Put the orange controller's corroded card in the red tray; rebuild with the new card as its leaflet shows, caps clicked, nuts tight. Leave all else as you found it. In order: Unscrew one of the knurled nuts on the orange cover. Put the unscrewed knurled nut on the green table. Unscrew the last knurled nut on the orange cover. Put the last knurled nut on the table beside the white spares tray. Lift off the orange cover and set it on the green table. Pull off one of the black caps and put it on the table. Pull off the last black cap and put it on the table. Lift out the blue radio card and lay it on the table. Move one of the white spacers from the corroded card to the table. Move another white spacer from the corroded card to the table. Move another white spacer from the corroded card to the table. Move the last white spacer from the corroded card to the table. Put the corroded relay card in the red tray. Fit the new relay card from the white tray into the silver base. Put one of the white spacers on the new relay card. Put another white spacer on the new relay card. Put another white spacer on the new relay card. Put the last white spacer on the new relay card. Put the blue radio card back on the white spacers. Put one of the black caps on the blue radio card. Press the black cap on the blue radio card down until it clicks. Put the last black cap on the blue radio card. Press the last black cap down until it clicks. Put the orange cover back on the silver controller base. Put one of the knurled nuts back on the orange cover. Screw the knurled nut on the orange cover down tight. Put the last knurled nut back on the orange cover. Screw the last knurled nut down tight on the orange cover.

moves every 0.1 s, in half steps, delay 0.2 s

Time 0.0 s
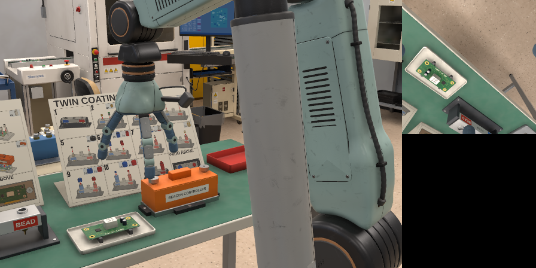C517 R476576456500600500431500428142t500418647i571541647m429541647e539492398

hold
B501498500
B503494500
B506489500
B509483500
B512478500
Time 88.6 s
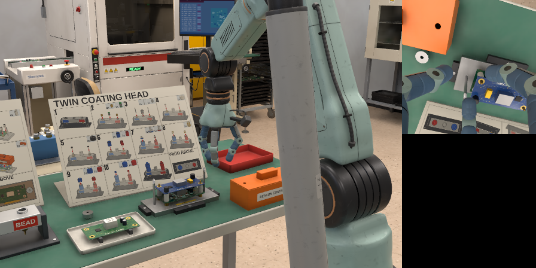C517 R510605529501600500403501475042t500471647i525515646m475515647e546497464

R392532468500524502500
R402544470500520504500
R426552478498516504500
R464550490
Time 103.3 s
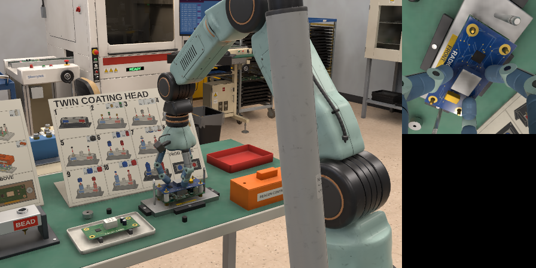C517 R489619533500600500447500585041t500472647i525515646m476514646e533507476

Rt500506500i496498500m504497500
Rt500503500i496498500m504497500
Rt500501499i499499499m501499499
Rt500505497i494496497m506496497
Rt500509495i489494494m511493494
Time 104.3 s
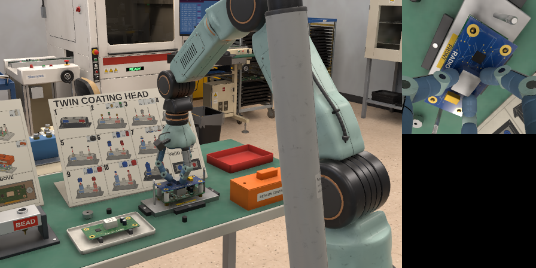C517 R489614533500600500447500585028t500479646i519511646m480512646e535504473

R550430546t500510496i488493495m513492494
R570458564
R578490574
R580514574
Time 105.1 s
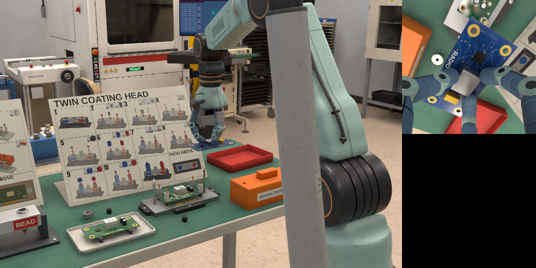C517 R515600557500600500447500585028t500479646i519511646m480512646e544506482

R548584546
R534594532
R516590514
R504578504
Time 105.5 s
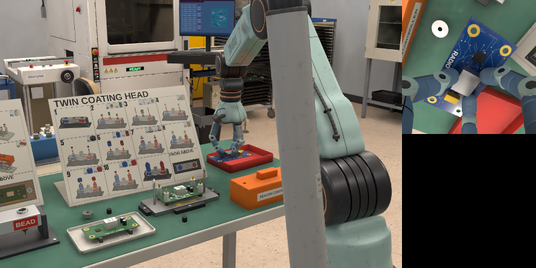C517 R528616568500600500447500585028t500479646i519511646m480512646e545514494

R498554500
R498534498
R500516498t500509496i490493495m511493495
Rt500507497i493494496m508495496
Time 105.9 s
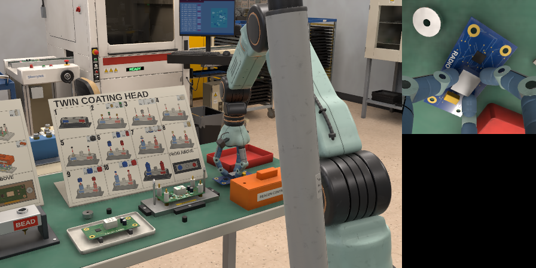C517 R529631570500600500447500585028t500479646i519511646m480512646e544519499

hold
hold
Rt500504499i496497499m504497499
Rt500501500i499500500m500500501
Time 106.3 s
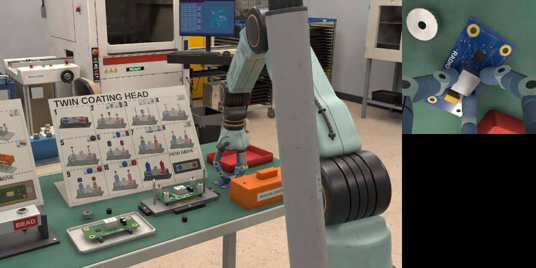C517 R529632569500600500447500585029t500479646i520511646m480512646e544519499

Rt500498500i502501500m498501500
Rt500496500i503502500m497502500
hold
hold
Rt500498500
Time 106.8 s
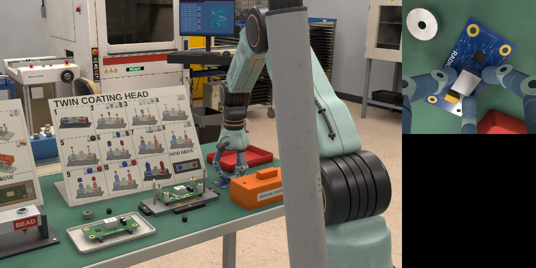C517 R529632569500600500447500585036t500475647i522513646m477513646e544519499

hold
R500490500i501501500
R500474500
R486454486500494500500
R462436458500486500500
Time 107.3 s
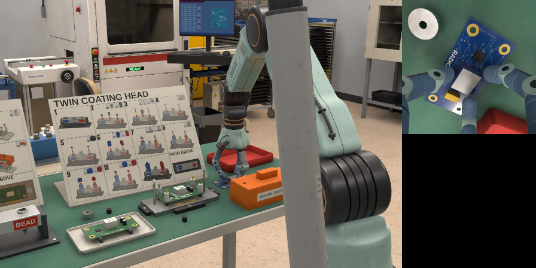C517 R529629569500600500447500585038t500473647i524514646m477514646e544518498

R440430436500482500500
R428438424500478500500
R424450422498476500500
R422458420498474500500
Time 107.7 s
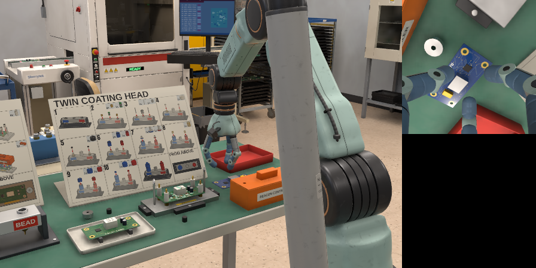C517 R517616557500600501436499577039t500473647i524514646m477514646e542509485

R418464416498474500500
R416472412498474500500
R416486412498474502500
R416502414498472502500
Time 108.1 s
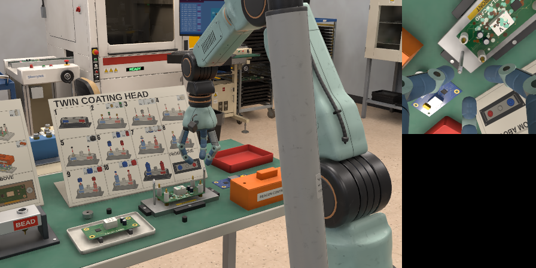C517 R500608539501600501422500563039t500473647i524514646m477514646e539503473

R426532426498476500500
R444570442498482500500
R464582464498488502500
R486568486
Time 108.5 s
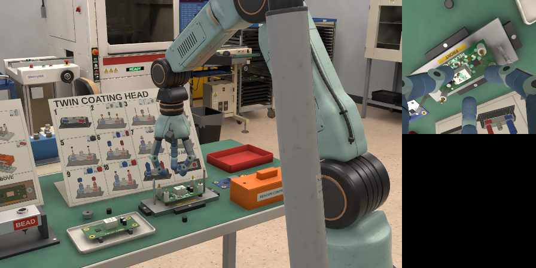C517 R484614522501600501412500548039t500473647i524514646m477514646e534503470

R498544496
R502518500
hold
hold
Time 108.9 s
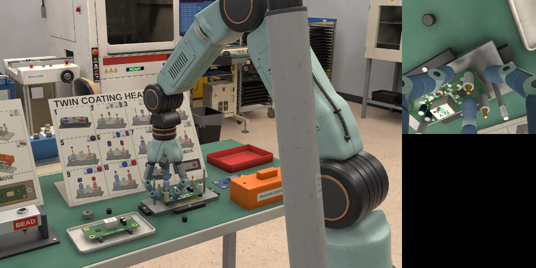C517 R482625521500600500411500546039t500473647i524514646m477514646e530506473

Rt500505500i496498500m504497500
hold
Rt500505500i496498500m504497500
Rt500505500i496498500m504497500
Rt500505500i496498500m504498500
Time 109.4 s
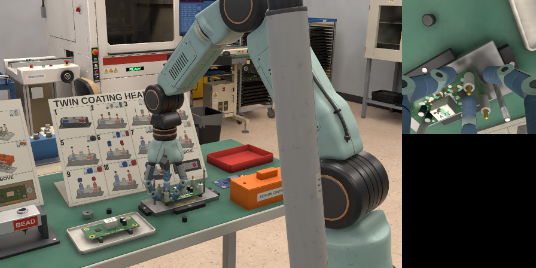C517 R482624521500600500412500547031t500477647i521512646m480512647e530506473

Rt500505500i496498500m504498500
Rt500505500i496497500m504498500
Rt500505500i496497500m504498500
Rt500505500i496497500m504497500
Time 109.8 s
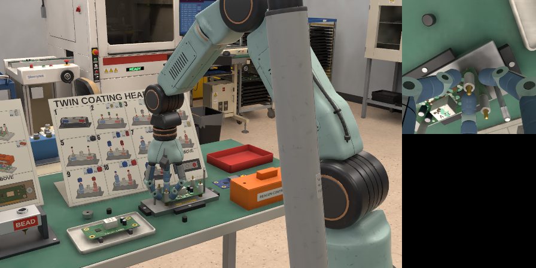C517 R482624521500600500412500547021t500483647i517510646m484509647e530506473

Rt500505500i496498500m504497500
Rt500505500i496498500m505497500
Rt500499500i496498500m505498500
Rt500501499i499499499m501500499
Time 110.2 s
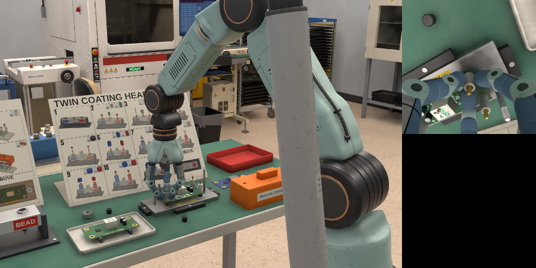C517 R482624521500600500412500547011t500488647i513507647m488506647e530506473

Rt500506497i495497497m505497497
Rt500510496i491495495m508495495
Rt500511495i489494494m511493494
R498496500
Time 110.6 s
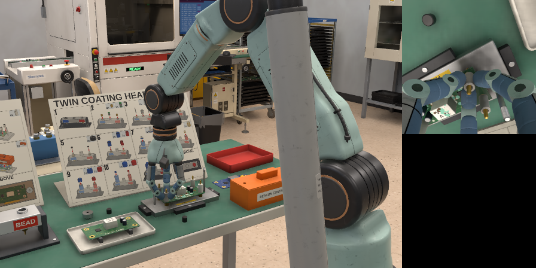C517 R482624521500600500412500547008t500489647i512507647m490506647e530506473

R498480500
R500458500i490493494m510494494
R500436500
R500428492
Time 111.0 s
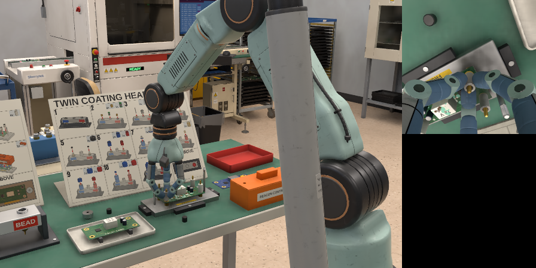C517 R482622521500600500411500547007t500489647i511507646m490505647e531505471

R504460448
R510506404
R510558400
R508590424
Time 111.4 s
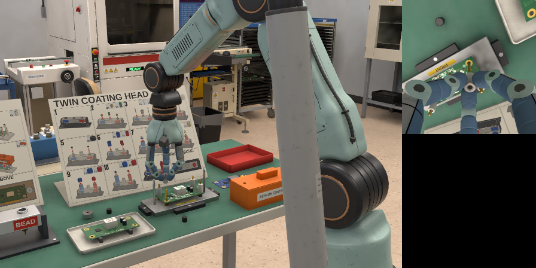C517 R483611513499600500411499547007t500489647i511506646m491505646e537499463

R504582460
R502556486
R502532498
R502518500
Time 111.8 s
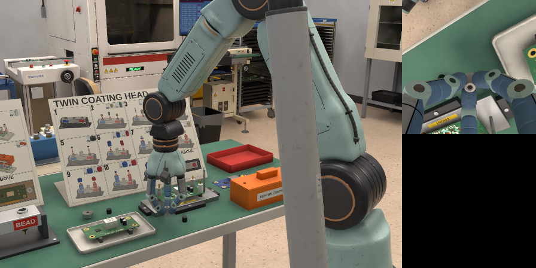C517 R484628499500600500412500547007t500489647i511506646m491505646e532502464

R500508500
hold
hold
Rt500507497i492495496m507495496
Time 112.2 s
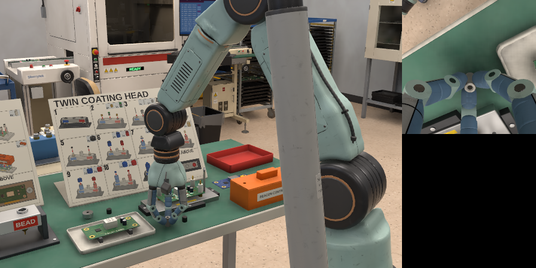C517 R484631499500600500412500547007t500489647i511506646m491505646e531503465

Rt500502499i497498499m502498499
Rt500499500i501501500m499501500
Rt500497500i503502500m497502500
Rt500495500i504502500m496502500
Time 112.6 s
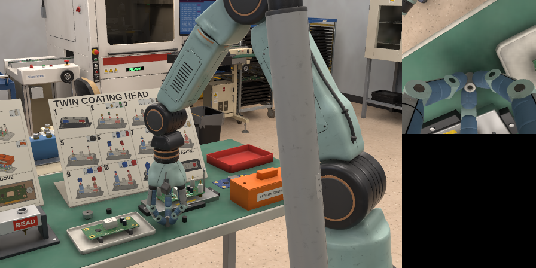C517 R484631499500600500412500547009t500488647i512507647m490506647e531503465

Rt500492500i506504500m494503500
Rt500494500i503502500
Rt500497500i501501500m497502500
R500496500
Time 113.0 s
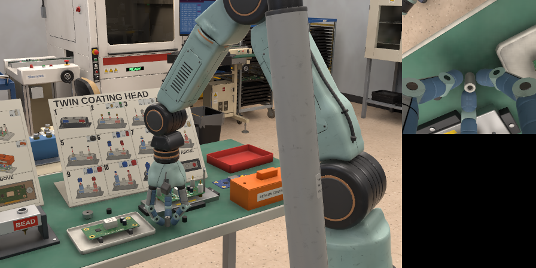C517 R484631499500600500412500547022t500481647i517510647m485509647e531503465

R500478500
R500456506
R494428526
R486408552
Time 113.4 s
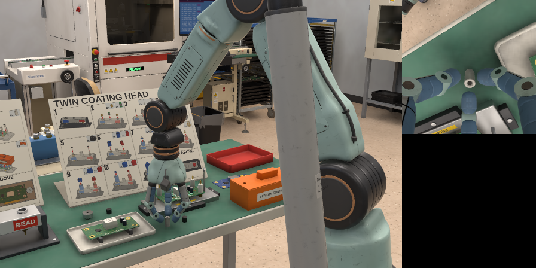C517 R484626500500600500412500547023t500480647i517510647m483510647e534501463

R480414578
R476434598
R472462608
R474496600
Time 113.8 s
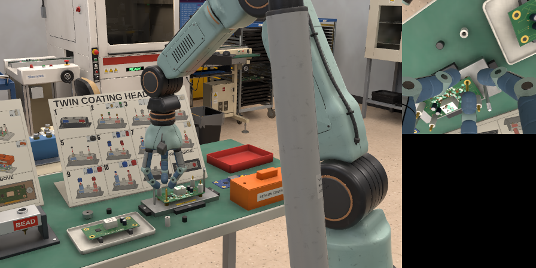C517 R480608515499600500411499547023t500480647i517510647m483510647e536501465

R484544562
R494580522
R500582502
R500562498
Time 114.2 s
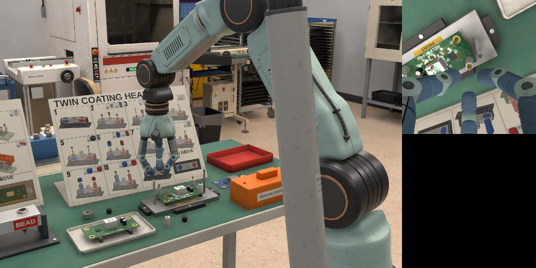C517 R477616529500600499411500547023t500480647i517510647m483510647e528508475

R500536500
hold
hold
hold
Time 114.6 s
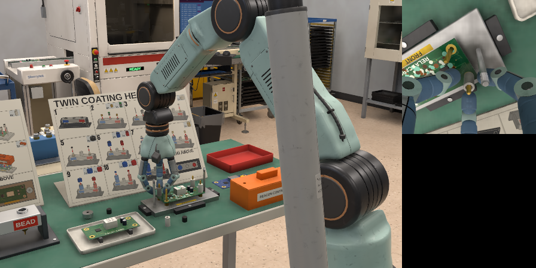C517 R477625529500600500411500547023t500480647i517510647m483510647e526511478

Rt500506500i495497500m504498500
hold
Rt500506500i495497500m504497500
Rt500506500i495497500m504497500
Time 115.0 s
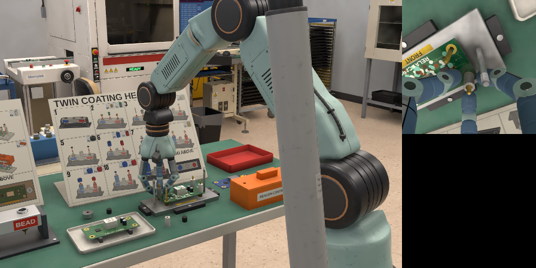C517 R477624529500600500411500547016t500485647i514508647m486508647e526511478

Rt500506500i495497500m504497500
Rt500501499i499500499m505498500
Rt500502498i497498498m501500499
R500502500t500507497i493495496m505497497
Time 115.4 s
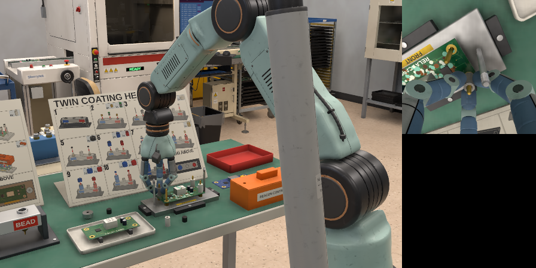C517 R477624529500600500411500547009t500488648i511507648m489506647e526511478

Rt500510496i489493495m508495495
Ri490494495
R500476500
R500432500
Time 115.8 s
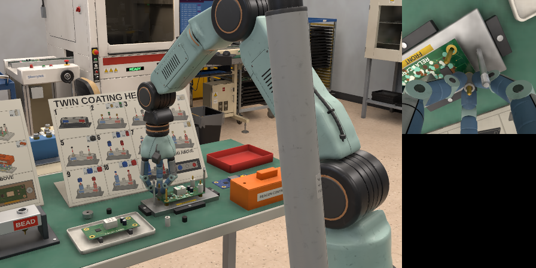C517 R477624529500600500411500547007t500489647i510506647m490506647e526511478

R482414496
R448428490t500509496i490493494m509494495
R420476486500502498500t500510495i489492493m510494494
R410532484i487491493m511493494
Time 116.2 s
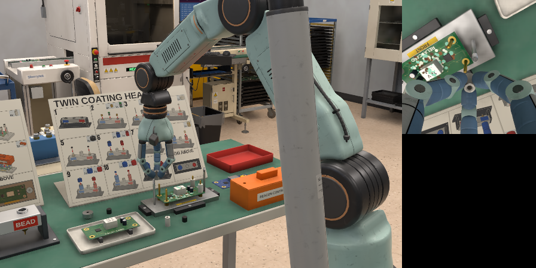C517 R472609528499600500411499546007t500489647i510507647m490506647e528508473

R422574484500500500500
R446594488i488492493
R470588494t500511495
R488564498
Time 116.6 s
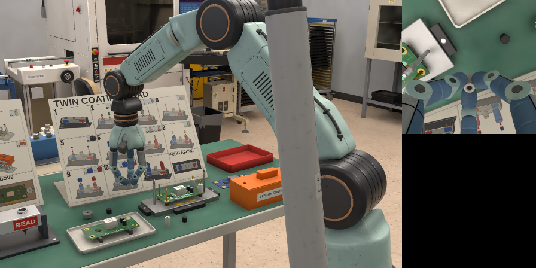C517 R456622525501600500412501547007t500489647i510506647m490506647e516518477

R500536500
Rt500509495i490492493m509494494
Rt500508496i491493494m507495495
hold
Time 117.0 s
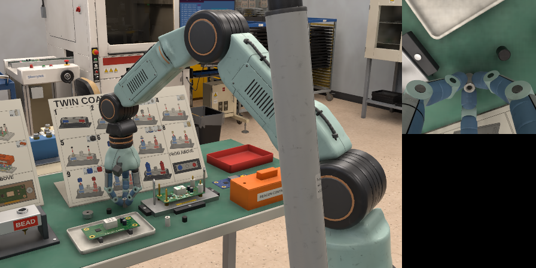C517 R454631524500600500412500547007t500489647i510506647m490506647e513522479

Ri491493495m507495496
Rt500504498i496496497m504497498
Rt500499500i499500500m501500500
Rt500498500i502501500m498501500
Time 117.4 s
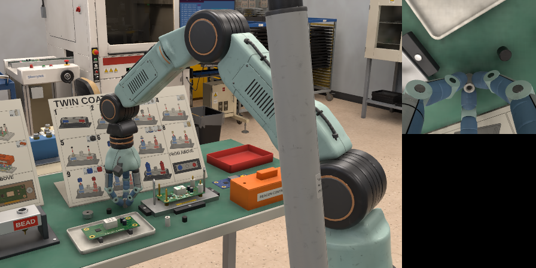C517 R454631524500600500412500547008t500489647i510506647m489506646e513522479

Rt500496500i503502500m496502500
Rt500492499i507504499m493504499
Rt500493499i506503499m495503500
Rt500496499i503502499m497502500
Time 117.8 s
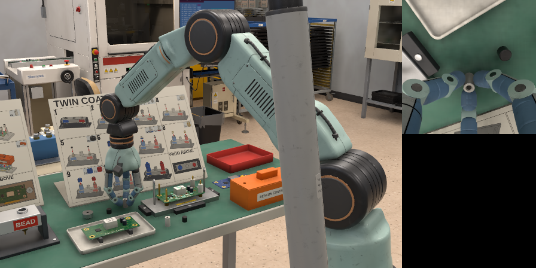C517 R454631524500600500412500547016t500484647i514508647m486508646e513521479

Ri501500500
R498494500t500501500
R500486500
R508460500500504500500
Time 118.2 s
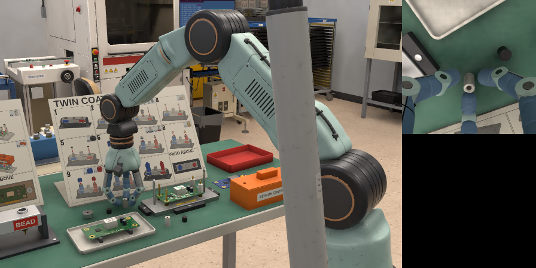C517 R454631524500600500412500547023t500480646i517510646m483510646e513521479

R522424504500512500500
R546408508500528500500
R574418514500546500500
R596442518500558500500
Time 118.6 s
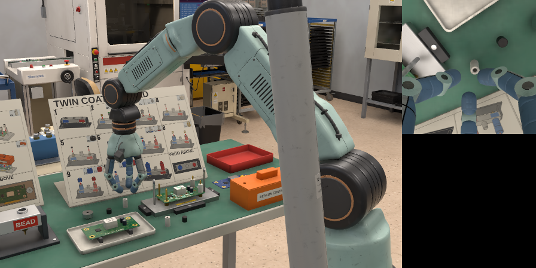C517 R459616525500600501417499556023t500481646i517510647m483510646e520514476

R610464523498564498500
R614482523498568498500
R614498523500570498500
R610518521500566498500
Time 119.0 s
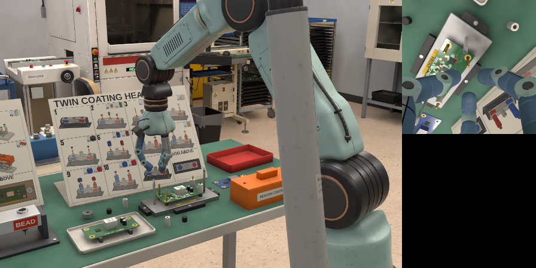C517 R482607530499600500452500588023t500481646i517510647m483510646e534504472

R602538518500560498500
R574554514500544498500
R534564508500522498500
R506558502
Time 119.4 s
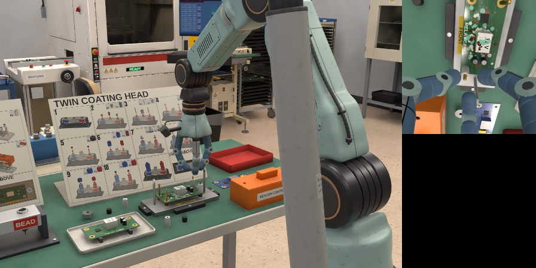C517 R503615534500600500494500600023t500481646i517510647m483510646e540502472

R498542500
R498524500
R500510498
hold
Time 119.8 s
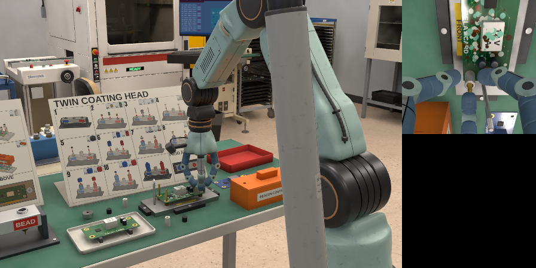C517 R504624534501600500497500600023t500481646i517510647m483510646e538505477

R500500500
hold
Rt500502500i498499500m501499500
Rt500505500i496498500m503498500
hold
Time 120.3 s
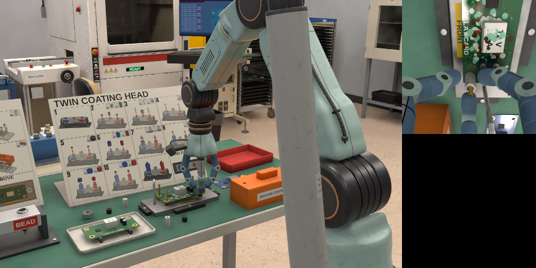C517 R504624534500600500497500600022t500481646i517510647m483510646e537505477

Rt500505500i496497500m503498500
Rt500505500i496497500m503498500
Rt500505500i496497500m503498500
Rt500505500i495497500m504498501
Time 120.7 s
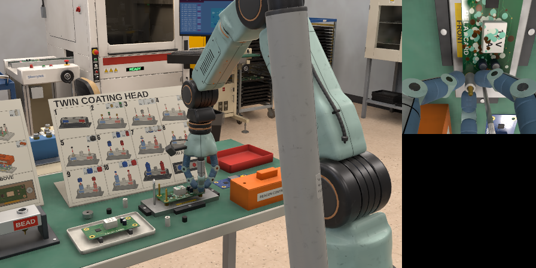C517 R504624534500600500497500600012t500488647i512507647m487507646e537505477

Rt500499500i500500499
Rt500502499i496498498m502499499
Rt500506497i492496496m505497496
Rt500509496i489494495m508496495
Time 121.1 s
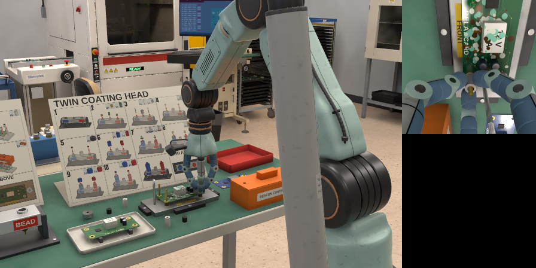C517 R504624534500600500497500600009t500489647i512506647m489506647e538505477

R500486500t500507497i491495495m507496496
R500464500
R500442500i491494495
R500428500
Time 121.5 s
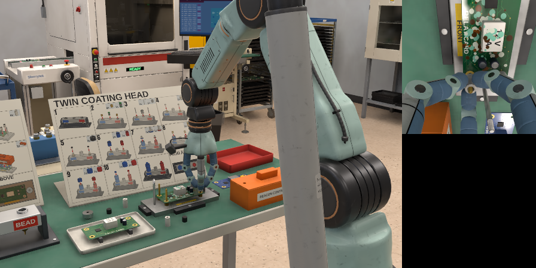C517 R504621534500600500496500600007t500490647i511506647m489506646e539504475

R502456466
R502506418t500508496i490494494m508496495
R500550396t500506497i491495495m507497496
R500576404i491494495
